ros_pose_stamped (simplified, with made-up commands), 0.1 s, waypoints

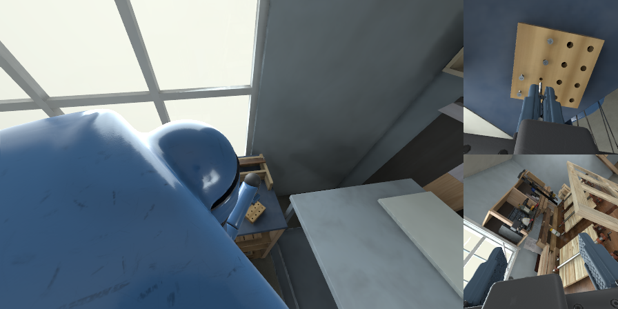R 168 -761 1670, -9 -100 -1, -72 7 -69, 94. L 346 386 939, 0 0 -100, 27 -96 0, 7. Base. Head 62 46. Camera 68 70 1762, 33 61 -72, 88 -47 0
right_pose: {position: {x: 0.1685, y: -0.7607, z: 1.6697}, orientation: {x: 0.252, y: -0.664, z: 0.634, w: 0.306}}
right_gripper: {position: 0.0940}
left_pose: {position: {x: 0.3464, y: 0.3859, z: 0.9388}, orientation: {x: -0.990, y: -0.138, z: 0.002, w: 0.001}}
left_gripper: {position: 0.0071}
base: {forward: 0.0000, left: 0.0000, turn_left: 0.000}
head: {pan: 1.078, tilt: 0.803}

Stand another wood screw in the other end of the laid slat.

right_pose: {position: {x: 0.1689, y: -0.7606, z: 1.6698}, orientation: {x: 0.257, y: -0.663, z: 0.635, w: 0.304}}
left_pose: {position: {x: 0.3647, y: 0.4225, z: 0.9531}, orientation: {x: -0.990, y: -0.140, z: -0.003, w: 0.003}}
left_gripper: {position: 0.0079}
base: {forward: 0.0002, left: -0.0003, turn_left: 0.000}
head: {pan: 1.072, tilt: 0.805}
